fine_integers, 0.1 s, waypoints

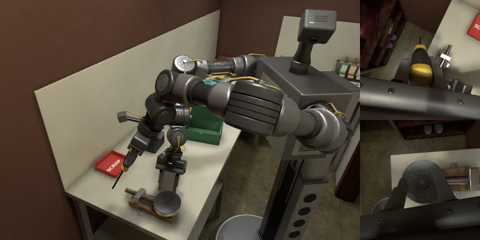R 539 129 152, 21 46 -86, 92 -40 1, 47. L 659 194 369, 46 -5 -89, -31 -94 -11, 29. Base. Camera 591 825 908, -11 -84 -53, -99 12 3
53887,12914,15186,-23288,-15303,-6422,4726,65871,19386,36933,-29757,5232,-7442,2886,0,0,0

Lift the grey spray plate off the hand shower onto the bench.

53700,12857,10271,-23337,-15209,-6386,4726,65813,19420,36920,-29767,5230,-7452,15,2,0,1
